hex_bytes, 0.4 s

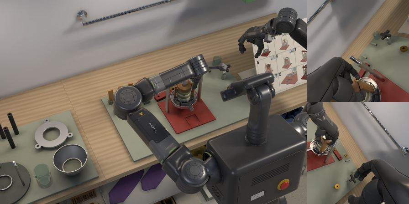R 382 1151 1311, 0 100 0, -82 0 58, 43, tips 15 18 124, 23 76 125, 6 76 125, -9 40 66, -21 39 59. L 158 1268 1255, -2 100 1, 6 1 -100, 16, tips 14 -25 125, 15 -69 126, 6 -43 74, -10 -40 66, -21 -39 59. Base. Camera 1434, -1 74 67, 100 1 0

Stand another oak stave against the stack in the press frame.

8008008008008008008DB80080080080080080080080080080080080080080080080180279F800800800D62800800800800800800800800800800800800800800800800800800
